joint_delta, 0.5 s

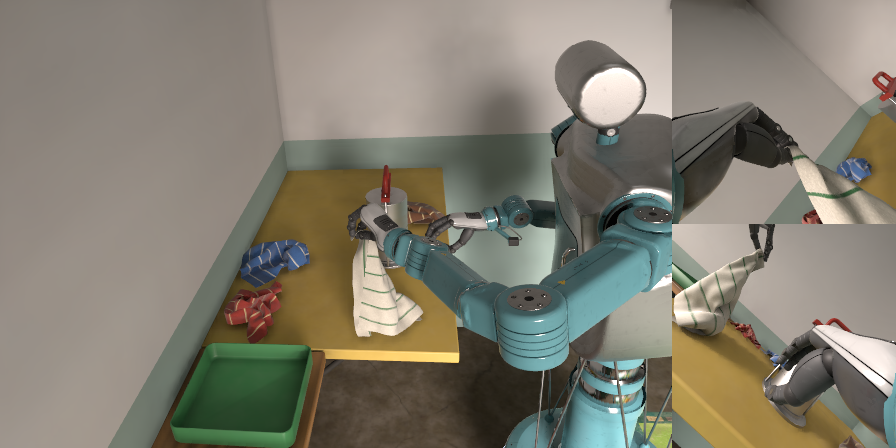R joints -26 16 -3 142 3 -25 8, 406 -204 74, 66 12 -74, 73 14 67, 37, tips 15 21 124, 21 73 125, 4 73 125. L joints 100 50 -99 115 -25 -22 112, 585 51 271, 56 -56 -61, -44 43 -79, 0, tips 15 -40 125, 24 -48 125, 4 -47 125. Torso joints 243. Base. Camera 447 1077 865, 16 -86 -48, -99 -13 -8

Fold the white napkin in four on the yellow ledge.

R514501496486509473498501t499500500i500500500m500500500 L367487639460654547294500t502481493i496512495m501505497 T553 B500500500
